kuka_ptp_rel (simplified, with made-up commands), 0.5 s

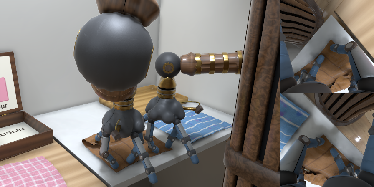R joints -25 -15 -21 99 -6 -85 -42, 284 37 19, 1 0 -100, 3 100 0, 33, tips 0 -25 179, 146 0 157, 0 27 179, -146 0 158. L joints -62 -36 22 110 13 -76 -52, 291 202 18, 0 -1 -100, 3 100 -1, 33, tips 0 26 178, 145 0 158, 0 -27 179, -146 0 158. Torso joints 623. Camera -353 691 516, 72 -62 -32, -64 -77 3

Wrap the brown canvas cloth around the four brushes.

R: GRIP(24.5)
R: SET_thumb({thumb_x 0.0, thumb_y 8.1, thumb_z -0.3})
R: SET_middle({middle_x 0.0, middle_y 3.7, middle_z -0.9})
L: GRIP(24.0)
L: SET_thumb({thumb_x 0.0, thumb_y -8.5, thumb_z 0.1})
L: SET_middle({middle_x 0.1, middle_y -2.1, middle_z -0.3})
